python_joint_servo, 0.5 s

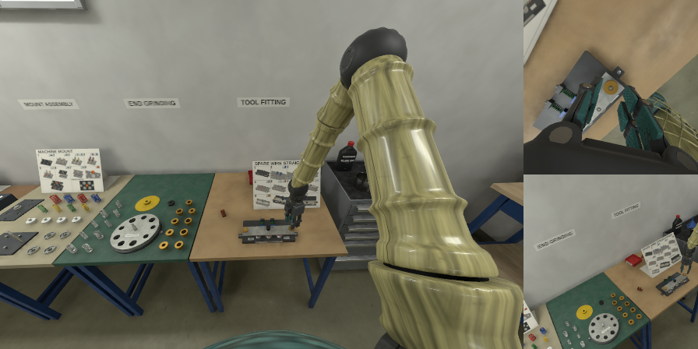R joints 130 16 -3 115 -31 -15 97, 643 -345 991, 2 0 -100, -99 -16 -2, 37. Torso joints 833. Base. Head -17 36. Camera 135 -27 1698, 78 -24 -58, -29 -96 0
arm.servo_j([2.272, 0.279, -0.053, 2.001, -0.548, -0.266, 1.692])
arm.gripper.move(0.037)
torso.move(0.833)
base.move(0.000, 0.000, 0.000)
head.move(-0.299, 0.621)

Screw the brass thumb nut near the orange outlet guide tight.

arm.servo_j([2.411, 0.312, -0.040, 2.034, -0.560, -0.386, 1.692])
arm.gripper.move(0.079)
head.move(-0.296, 0.621)
